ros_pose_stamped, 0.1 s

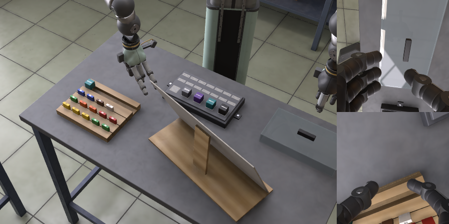R 434 -352 960, 3 3 -100, 74 67 4, 37, tips 0 -28 145, 23 102 129, 0 26 147, -23 103 129. L 587 277 1055, -6 3 -100, 89 -45 -7, 29, tips 0 24 145, 23 -23 147, 0 -23 147, -23 -23 147. Base. Camera 1553 -99 2075, -65 -8 -76, -11 99 -1
right_pose: {position: {x: 0.4340, y: -0.3518, z: 0.9600}, orientation: {x: 0.405, y: 0.914, z: 0.020, w: 0.007}}
right_gripper: {position: 0.0368}
right_thumb: {thumb_x: 0.0000, thumb_y: -0.0281, thumb_z: 0.1450}
right_index: {index_x: 0.0230, index_y: 0.1022, index_z: 0.1293}
right_middle: {middle_x: 0.0000, middle_y: 0.0264, middle_z: 0.1469}
right_ring: {ring_x: -0.0230, ring_y: 0.1027, ring_z: 0.1291}
left_pose: {position: {x: 0.5874, y: 0.2772, z: 1.0552}, orientation: {x: -0.851, y: -0.523, z: 0.018, w: 0.031}}
left_gripper: {position: 0.0295}
left_thumb: {thumb_x: 0.0000, thumb_y: 0.0242, thumb_z: 0.1448}
left_index: {index_x: 0.0230, index_y: -0.0230, index_z: 0.1469}
left_middle: {middle_x: 0.0000, middle_y: -0.0229, middle_z: 0.1469}
left_ring: {ring_x: -0.0230, ring_y: -0.0229, ring_z: 0.1469}
base: {forward: 0.0000, left: 0.0000, turn_left: 0.000}

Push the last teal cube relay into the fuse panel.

right_pose: {position: {x: 0.4311, y: -0.3884, z: 0.9599}, orientation: {x: 0.515, y: 0.857, z: 0.020, w: 0.008}}
right_gripper: {position: 0.0365}
right_thumb: {thumb_x: 0.0000, thumb_y: -0.0287, thumb_z: 0.1450}
right_index: {index_x: 0.0230, index_y: 0.1015, index_z: 0.1299}
right_middle: {middle_x: 0.0000, middle_y: 0.0263, middle_z: 0.1469}
right_ring: {ring_x: -0.0230, ring_y: 0.1020, ring_z: 0.1291}
left_pose: {position: {x: 0.5873, y: 0.2771, z: 1.0556}, orientation: {x: -0.851, y: -0.523, z: 0.018, w: 0.030}}
left_gripper: {position: 0.0298}
left_thumb: {thumb_x: 0.0000, thumb_y: 0.0246, thumb_z: 0.1449}
left_index: {index_x: 0.0230, index_y: -0.0233, index_z: 0.1470}
left_middle: {middle_x: 0.0000, middle_y: -0.0233, middle_z: 0.1470}
left_ring: {ring_x: -0.0230, ring_y: -0.0233, ring_z: 0.1470}
base: {forward: 0.0000, left: 0.0001, turn_left: 0.000}
